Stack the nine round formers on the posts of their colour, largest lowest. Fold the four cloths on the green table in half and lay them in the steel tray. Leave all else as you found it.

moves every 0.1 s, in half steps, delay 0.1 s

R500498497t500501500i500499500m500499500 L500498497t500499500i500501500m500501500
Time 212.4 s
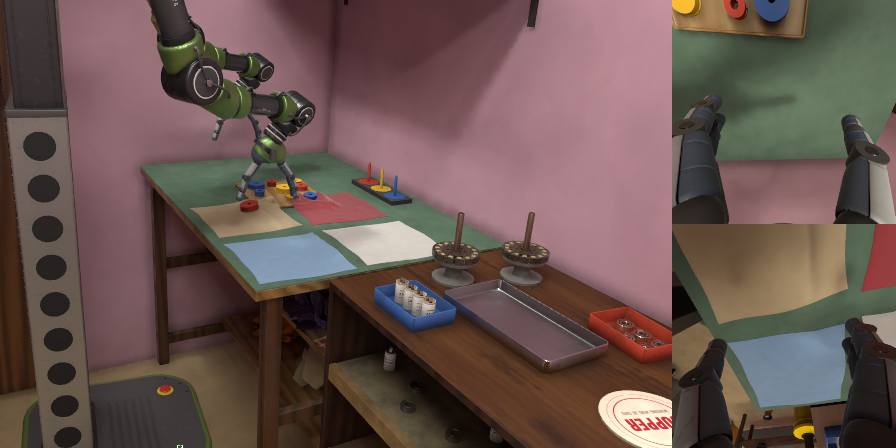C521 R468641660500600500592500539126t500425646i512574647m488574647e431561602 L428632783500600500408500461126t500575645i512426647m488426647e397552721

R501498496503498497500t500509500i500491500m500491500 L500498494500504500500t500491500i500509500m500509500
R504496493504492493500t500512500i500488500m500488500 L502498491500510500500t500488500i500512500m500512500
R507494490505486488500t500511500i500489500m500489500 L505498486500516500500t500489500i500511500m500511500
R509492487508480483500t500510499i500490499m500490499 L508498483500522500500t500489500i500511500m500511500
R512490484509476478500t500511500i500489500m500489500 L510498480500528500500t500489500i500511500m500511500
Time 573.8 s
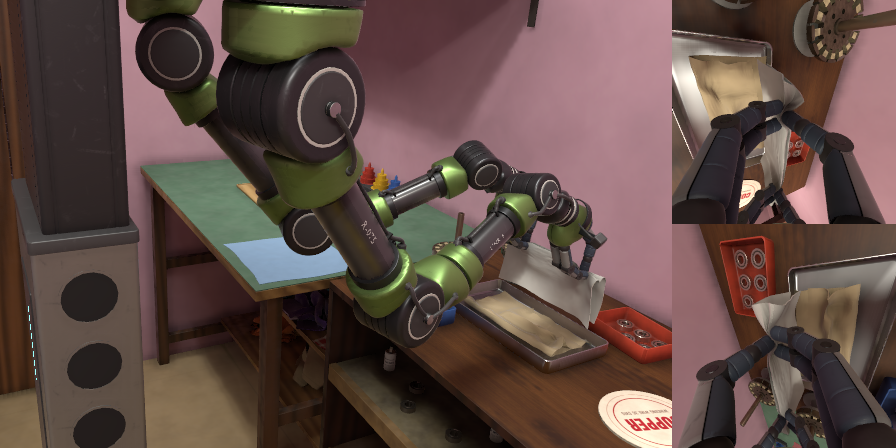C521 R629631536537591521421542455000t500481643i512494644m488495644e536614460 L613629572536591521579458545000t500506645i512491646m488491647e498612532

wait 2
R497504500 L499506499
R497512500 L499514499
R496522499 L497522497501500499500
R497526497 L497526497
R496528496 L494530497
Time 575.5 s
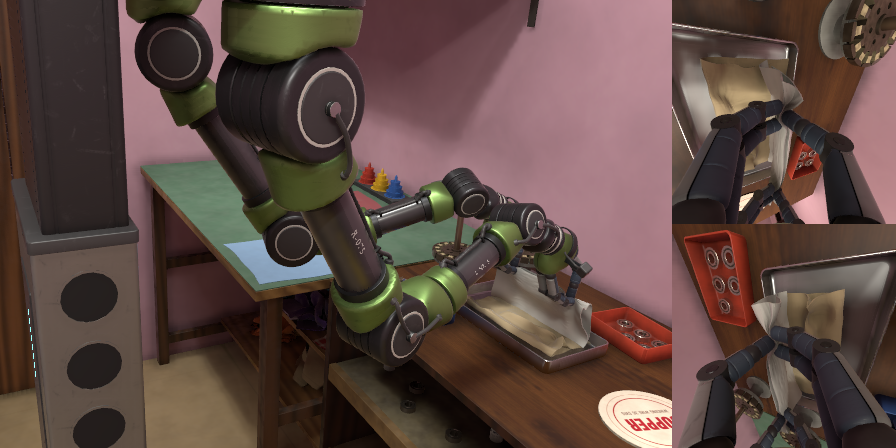C521 R624644533536591521421541455000t500481643i512494644m488495644e530619454 L607642569536591520579458546000t500506645i512491646m488491647e491617530

R477520487 L477518487
R477518487499500501500 L477520487499500501500
R477520487 L477520487
R478520486499500501500 L477520487499500501500
R477520487499500501500 L477520487
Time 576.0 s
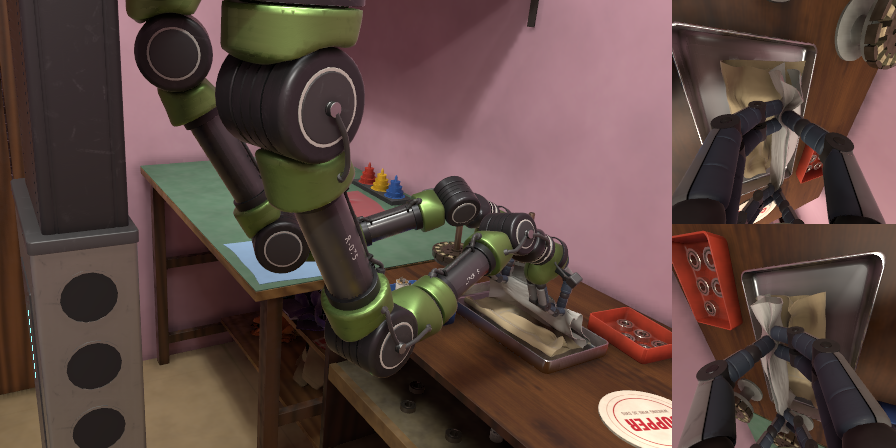C521 R620648531535591520421540454000t500481643i512494644m488495644e526622451 L603646566535591520579459546000t500506645i512491646m488491647e486620528

R477520487 L477520487499500501500
R477518487499500501500 L477520487
R478520486 L479520487499500501500
R478520486 L478520486
R479520487500500503500 L479520487500500503500
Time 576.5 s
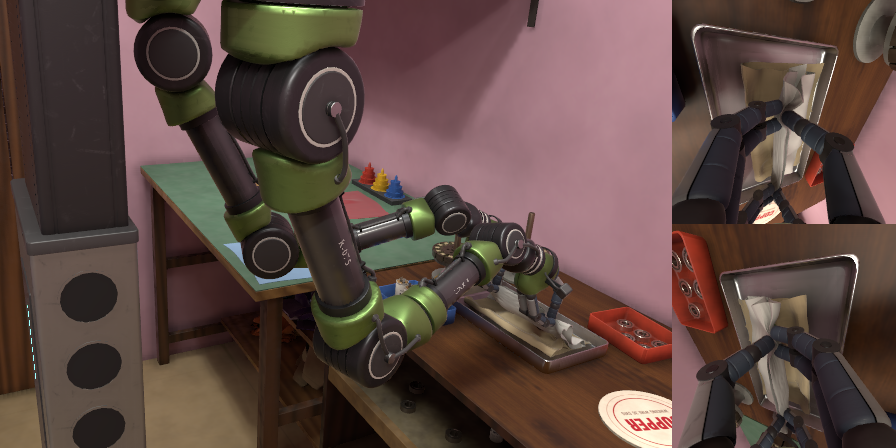C521 R615653528534592519420539454000t500481643i512494644m488495644e522624448 L598651563534592519580461546000t500506645i512491646m488491647e481622526

R478518488 L478518488
R482514490 L482516490
R487510494 L487510494
L493504496
R496502496
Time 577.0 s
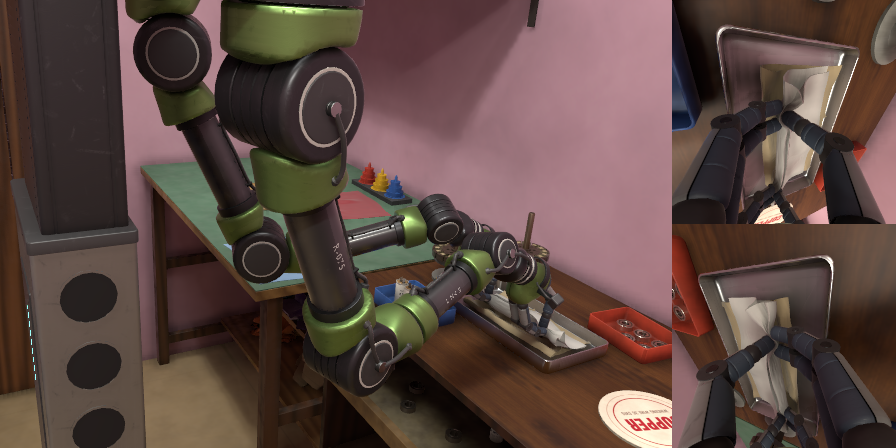C521 R611657526533592519420538454000t500481643i512494644m488495644e519626445 L594655561533592519580462546000t500506645i512491646m488491647e478624525

R497500497
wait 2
Rm500490494
Rt500510497i500500498m500499498 Lt500489494i500508496m500510495
Rt500500501i500517502m500517502 Lt500506499i500494499m500495498
Rt500493502i500524502m500527502 Lt500519501i500485501m500485500
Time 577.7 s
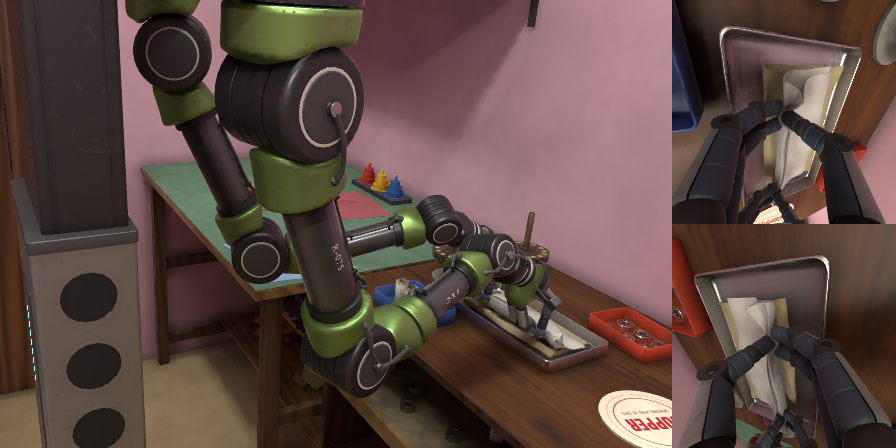C521 R610657525533593519420538454000t500481643i512495644m488495644e519626445 L594655561533592519580462546000t500506645i512491646m488491647e477624525

Rt500490503i500529503m500524502 Lt500521501i500483501m500483500
Rt500492502i500519502m500518501 Li500488501
Lt500506500m500494500
Li500499500
hold
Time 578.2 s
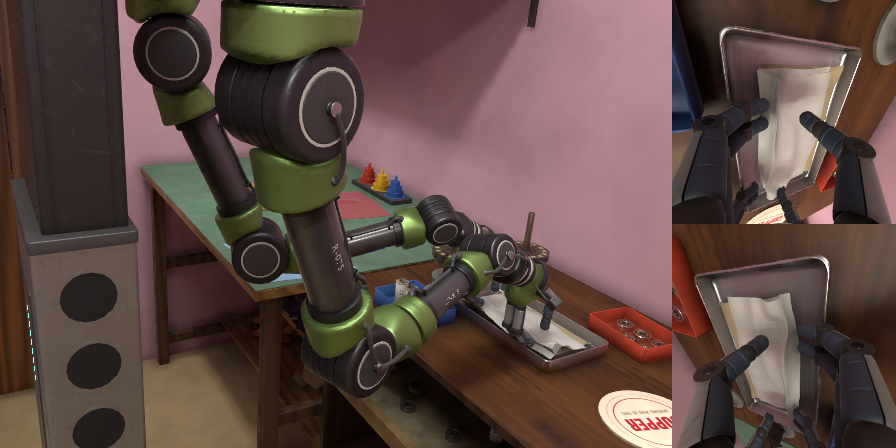C521 R610657525533593519420538454033t500474646i512524647m488523646e519626445 L594655561533592519580462546035t500526645i512475646m488475646e477624525

hold
R499498499
R499492499499500501500 L497492497499500501500
R499484499 L497482497
R497470500497500503500 L494470497497500503500
R496458499496500504500 L491460498497500506500
R491446498496500507500 L487448496496500507500
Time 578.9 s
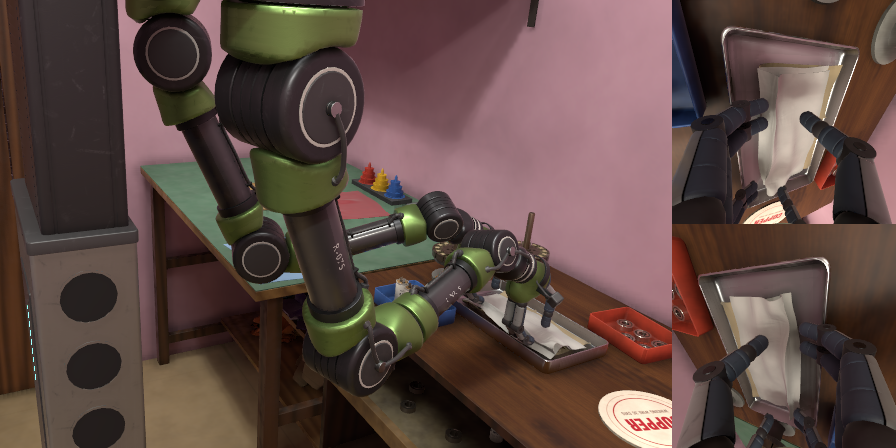C521 R610655525532593518419537454034t500474646i512525647m488525646e519625446 L594653561532593518580463546035t500526645i512475646m488475646e478624525

R487440494495502509500 L483442492495500509500
R481438491495502509500 L477440490493500510500
R475438489493500510500 L470442486493500510500
R471440487493500510500 L464444486493502510500
R471440487493500510500 L461446484495502509500
